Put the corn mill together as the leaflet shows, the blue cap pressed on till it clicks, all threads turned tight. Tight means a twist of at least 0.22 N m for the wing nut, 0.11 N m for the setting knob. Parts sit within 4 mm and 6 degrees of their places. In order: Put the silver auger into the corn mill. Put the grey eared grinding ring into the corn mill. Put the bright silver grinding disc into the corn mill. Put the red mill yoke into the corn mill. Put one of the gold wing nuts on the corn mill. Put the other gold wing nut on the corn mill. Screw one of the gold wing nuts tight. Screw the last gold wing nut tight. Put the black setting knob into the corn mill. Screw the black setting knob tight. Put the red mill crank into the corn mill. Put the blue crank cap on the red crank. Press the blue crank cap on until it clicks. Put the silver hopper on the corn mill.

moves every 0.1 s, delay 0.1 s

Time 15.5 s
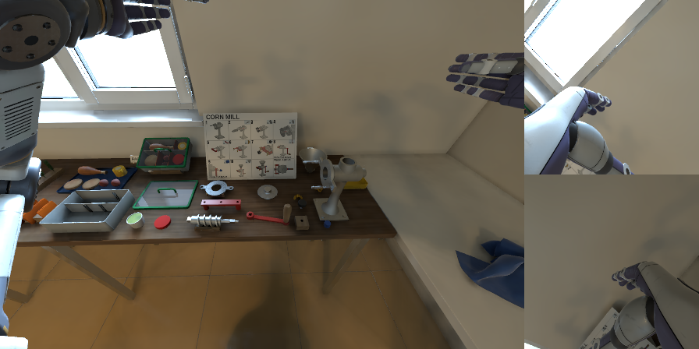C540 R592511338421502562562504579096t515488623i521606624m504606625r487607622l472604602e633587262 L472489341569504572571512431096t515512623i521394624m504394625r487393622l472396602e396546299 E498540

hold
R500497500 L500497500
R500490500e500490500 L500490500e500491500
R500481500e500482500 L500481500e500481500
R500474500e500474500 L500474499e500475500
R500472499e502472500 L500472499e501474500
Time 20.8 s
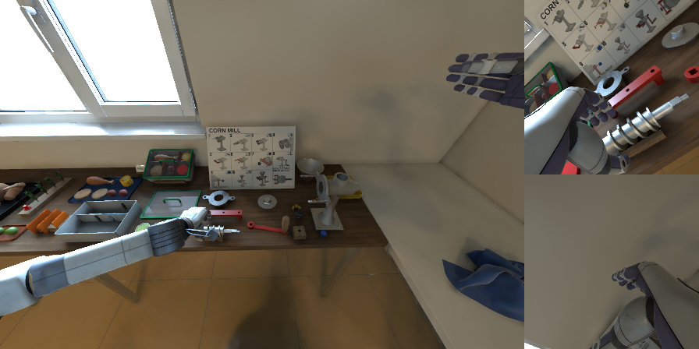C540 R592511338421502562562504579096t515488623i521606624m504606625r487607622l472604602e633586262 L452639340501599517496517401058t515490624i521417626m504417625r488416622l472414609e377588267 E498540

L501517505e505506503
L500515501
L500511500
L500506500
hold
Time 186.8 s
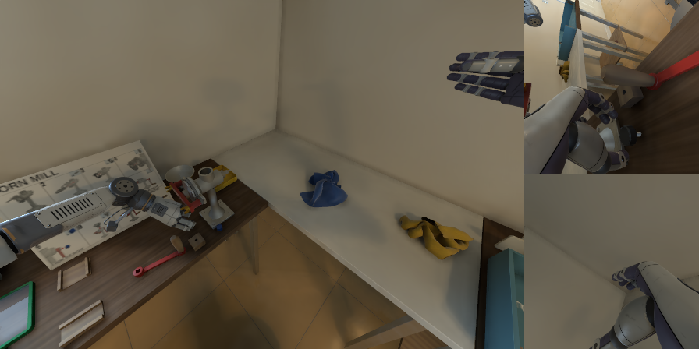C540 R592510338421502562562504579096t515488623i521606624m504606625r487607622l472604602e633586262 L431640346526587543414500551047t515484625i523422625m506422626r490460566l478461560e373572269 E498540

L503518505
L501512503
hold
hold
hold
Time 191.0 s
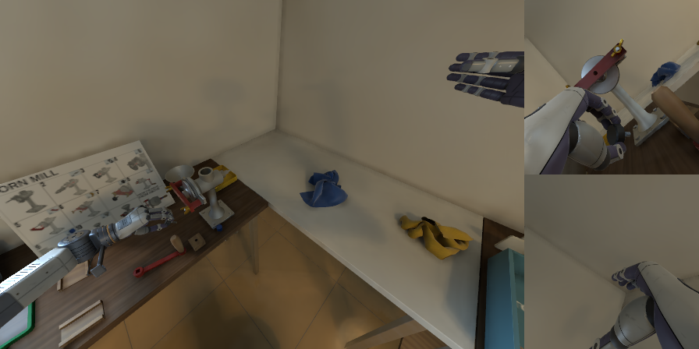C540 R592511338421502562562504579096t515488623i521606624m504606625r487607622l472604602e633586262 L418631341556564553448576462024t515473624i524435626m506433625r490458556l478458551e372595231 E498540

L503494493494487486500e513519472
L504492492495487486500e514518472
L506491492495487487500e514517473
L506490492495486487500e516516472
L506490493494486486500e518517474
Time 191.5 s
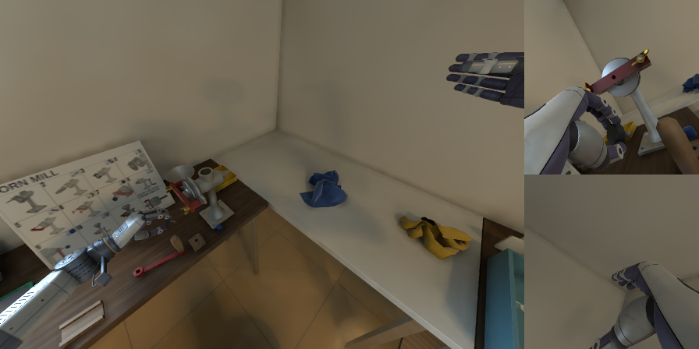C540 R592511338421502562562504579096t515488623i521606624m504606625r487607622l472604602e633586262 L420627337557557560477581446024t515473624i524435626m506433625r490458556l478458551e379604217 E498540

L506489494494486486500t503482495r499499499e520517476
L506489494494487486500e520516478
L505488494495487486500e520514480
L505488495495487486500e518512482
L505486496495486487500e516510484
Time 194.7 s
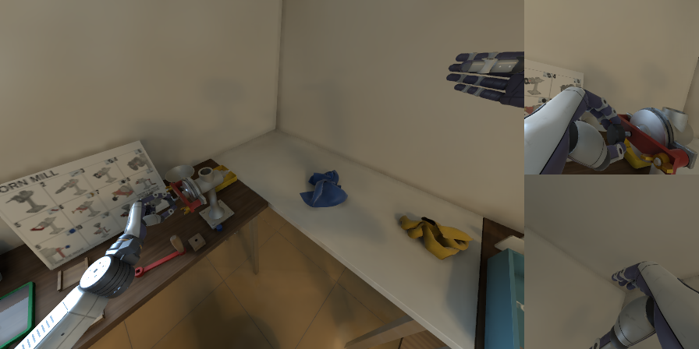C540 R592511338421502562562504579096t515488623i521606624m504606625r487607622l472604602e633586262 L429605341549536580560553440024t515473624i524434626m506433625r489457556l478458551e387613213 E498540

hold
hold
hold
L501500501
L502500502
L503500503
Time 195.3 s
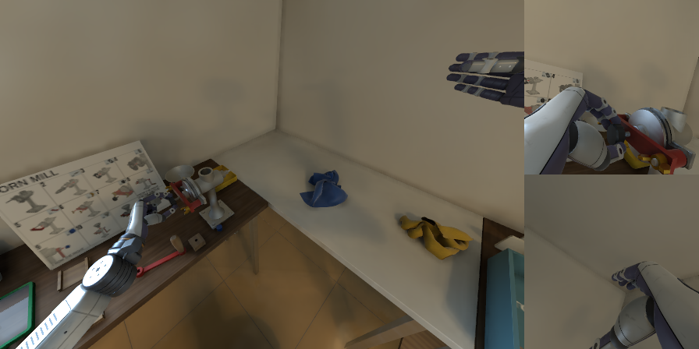C540 R592511338421502562562504579096t515488623i521606624m504606625r487607622l472604602e633586262 L430605341549536580560553440024t515473624i524434626m506433625r489457556l478458551e387613214 E498540

L503500503
L502500502
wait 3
Lt500491498i499505499m500504499
Lt500501500i500501500m500501500
Lt500502500i500498500m500498500
Lt500504500i500496500m500496500
Lt500509500i500488500m500490500r500501502l500501501
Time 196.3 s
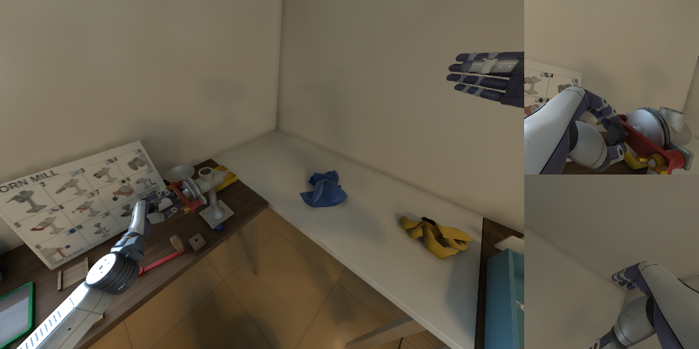C540 R592511338421502562562504579096t515488623i521606624m504606625r487607622l472604602e633586262 L431605342549536580560553440028t515476625i524433626m506432625r489457556l478458551e388613215 E498540

Lt500509500i499487499m500489500r501503503l501502505
Li500492499m500494500r500502506l500501503
Li500499500r500501504l501502503
Li500501500l501502503
Lr500500502
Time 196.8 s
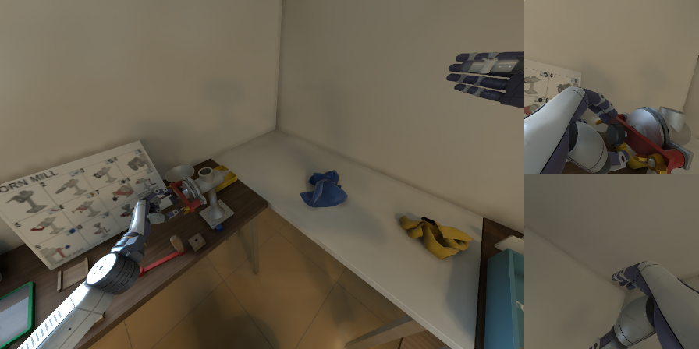C540 R592511338421502562562504579096t515488623i521606624m504606625r487607622l472604602e633586262 L431606342549536580560553440048t515485625i524421626m506422625r490460562l478461556e388613215 E498540

L497500496r500500502
L490500490r500500502l500500502
L488500488r500500502
L492500492r500500502
Lr500500502l501499501
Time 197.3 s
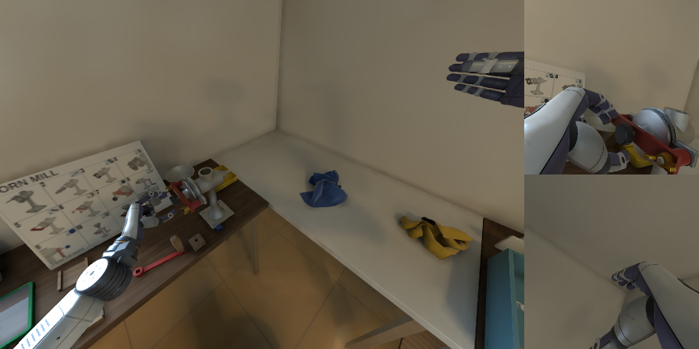C540 R592511338421502562562504579096t515488623i521606624m504606625r487607622l472604602e633586262 L427605339549536580560553440048t515485624i524421625m506422625r490460565l478462559e387611210 E498540

hold
hold
Lt500499500
Lt516494501i501489500m500495501r500500501
Lt542471493i502468495m500482502r500500517l500501504
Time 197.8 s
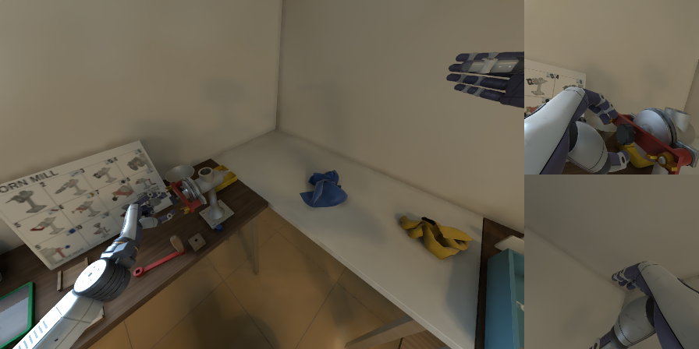C540 R592511338421502562562504579096t515488623i521606624m504606625r487607622l472604602e633586262 L427605339549536580560553440049t519484625i524418626m507420626r490460566l479461560e387611210 E498540

Lt551450477i503450483m499448494r496473548l496493528
Lt534435460i502454476m498443485r493421545l487461544
Lt502439456i500474482m498457480r493403513l478424523
Lt485460471i500489490m499481486r497428482l484427495
Lt489485490i500494494m499490491r500479489l494467488
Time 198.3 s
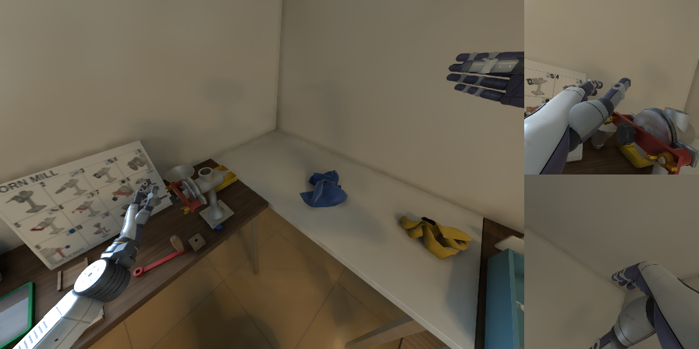C540 R592511338421502562562504579096t515488623i521606624m504606625r487607622l472604602e633586262 L427605339549536580560553440028t565402576i526362602m505355609r483366607l459391597e387611210 E498540

Lt499502502i497507507m499501501r500497497l499491492
Lt497514511i491538525m499543519r501520511l501506504
Lt487527513i491571527m500590504r504569509l507536513
Lt475538507i496578513m502591464r506591475l516570496
Lt467540495i499550500m503554453r506567450l517565465
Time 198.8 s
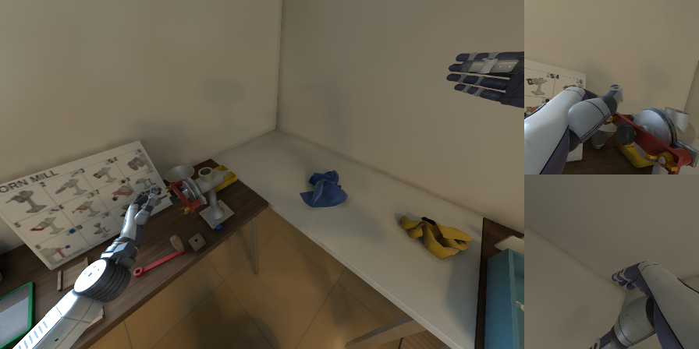C540 R592511338421502562562504579096t515488623i521606624m504606625r487607622l472604602e633586262 L427605339549536580560553440000t546425589i517428629m504442608r487436611l473426603e387611210 E498540

Lt477527492i500520497m502515471r502524456l504536458
Lt487515495i500504499r501503482l505508476
Lt493506496i501503499m500500494r500500494l503499492
L499500500500500499500i500503499l501499496
L499499499500499496500t498502498i500503499r500500499
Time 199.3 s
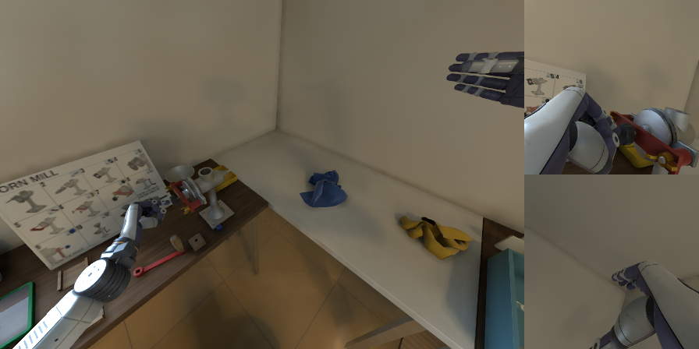C540 R592511338421502562562504579096t515488623i521606624m504606625r487607622l472604602e633586262 L427605339549536580560552440000t523455581i517451625m506456575r490460566l477461561e387611210 E498540

L498498499500498491500
L498497498501496487500e508507497
L498497498501496484500
L498497497501495482500
L498496497501495482500
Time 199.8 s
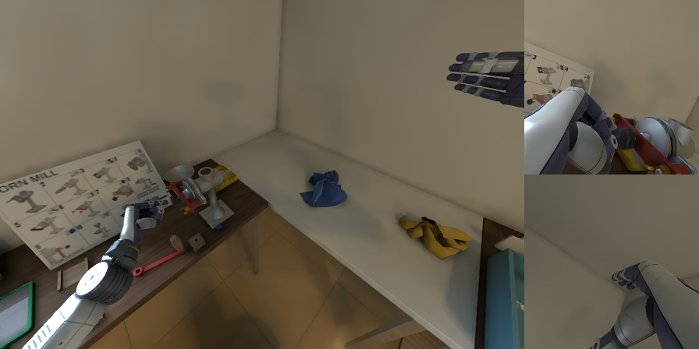C540 R592511338421502562562504579096t515488623i521606624m504606625r487607622l472604602e633586262 L426604338551524583573538444000t521456580i517452625m506456574r490460566l477461559e392615208 E498540

L498496497501495482500
L498496498501495482500
L497496498500495482500
L498496498500495483500e511507499
L499496498501495483500e511508501
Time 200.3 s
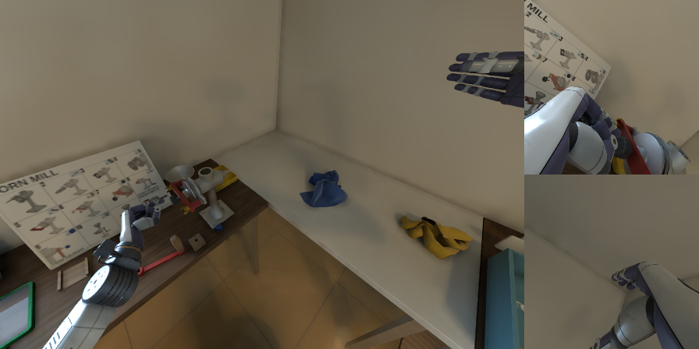C540 R592511338421502562562504579096t515488623i521606624m504606625r487607622l472604602e633586262 L425601337548508587586514451000t521456580i517452625m506456574r490460566l477461559e400621207 E498540

L502497500501496483500e515511503
L505498504501497489500
L508498508
L507500506
L503500503
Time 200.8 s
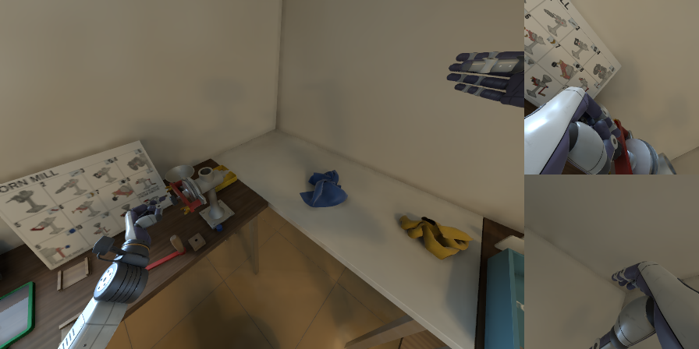C540 R592511338421502562562504579096t515488623i521606624m504606625r487607622l472604602e633586262 L427599339545499589589501455000t521456580i517452625m506456574r490460566l477461559e405626210 E498540

hold
hold
L504500504
L508501507
L510501509
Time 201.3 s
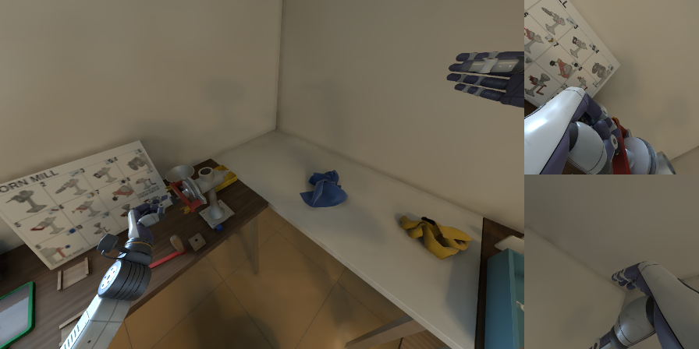C540 R592511338421502562562504579096t515488623i521606624m504606625r487607622l472604602e633586262 L429600340545500589589501455000t521456580i517452625m506456574r490460566l477461559e406626212 E498540

L508503508
L505505505
L503509501
L504510496
L507510493499500499500i500502500
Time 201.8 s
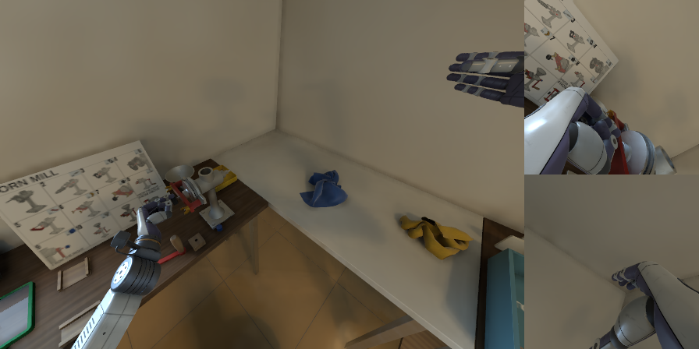C540 R592511338421502562562504579096t515488623i521606624m504606625r487607622l472604602e633586262 L432602342545499589589501455000t521456580i517451625m506456574r490460566l477461559e410629214 E498540

L507515493i500502499
L505520495
L500519500499500500500i500499500
L496517504i499494502
L492513507t500499500
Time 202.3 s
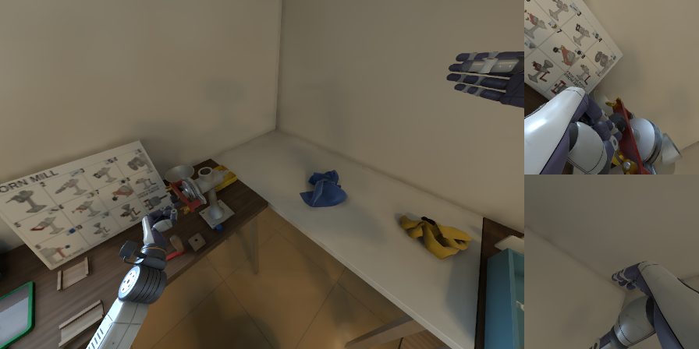C540 R592511338421502562562504579096t515488623i521606624m504606625r487607622l472604602e633586262 L434608340545499589589500455000t521457581i518459622m506456574r490460566l477461559e415630209 E498540

L489510510i498492503
L487501512i498491503
L487494513
L489487510i499493502
L494481506i499494502e486495512
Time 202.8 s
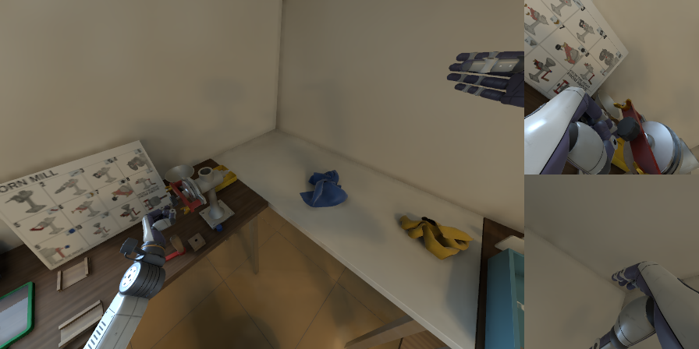C540 R592510338421502562562505579096t515488623i521606624m504606625r487607622l472604602e633586261 L429610344545500589589500455000t521456580i517450625m506456574r490460566l477461559e412630212 E498540

L500481500i499497501e489495507
L504483496i500499500
L507487493i500501500
L509492491i501505499
L511498489i501508498
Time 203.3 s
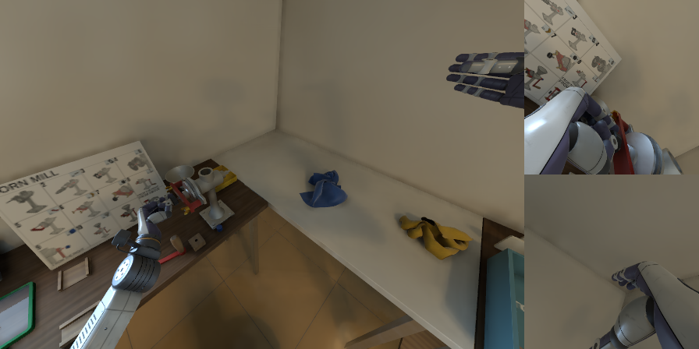C540 R592511338421502562562504579096t515488623i521606624m504606625r487607622l472604602e633586262 L431603343545500589589500455000t521456580i516442627m506456574r490460566l477461559e408628214 E498540

L512505489i501510497
L510513491i501511497
L507520494i501511497
L502526500i500509497
L497520505i499500500
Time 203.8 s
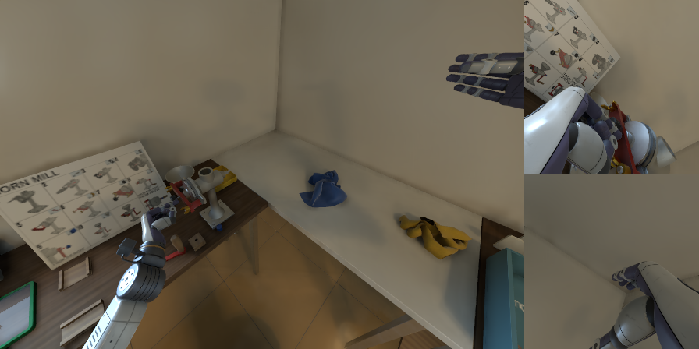C540 R592511338421502562562504579096t515488623i521606624m504606625r487607622l472604602e632586262 L434607340545499589589500455000t521456580i518457623m506456574r490460566l477461559e414630210 E498540

L492514508
L489510509i499498501
L487502511i499496502
L486495513i499494502
L488488512i498492503
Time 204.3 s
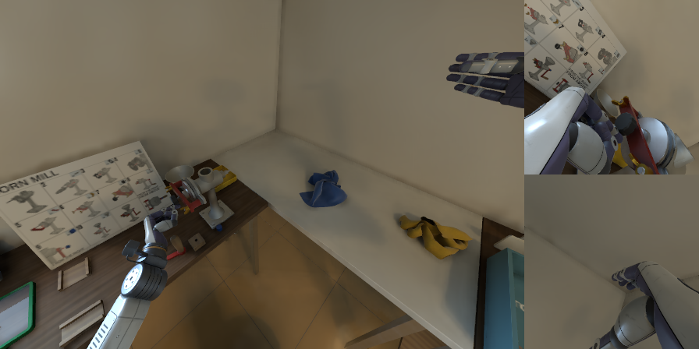C540 R592511338421502562562504579096t515488623i521606624m504606625r487607622l472604602e632586262 L431612343545500589589500455000t521458581i519462621m506456574r490460566l477461559e413630212 E498540

L490481509i498490504
L497474503i498494502
L504480495i499496501e490496504
L509487491i499498500e498499499
L511492490e502501495
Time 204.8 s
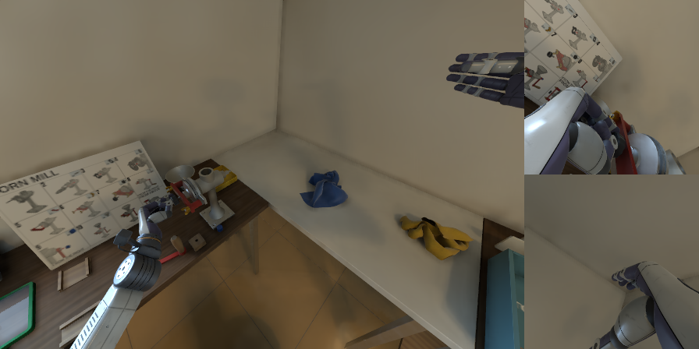C540 R592511338421502562562504579096t515488623i521606624m504606625r487607622l472604602e633586262 L430604345545499589589500455000t521456580i516446626m506456574r490460566l477461559e408628216 E498540

L511500489
L511507489
L510514490i500503499
L507521493i500504499
L502525499i499502499
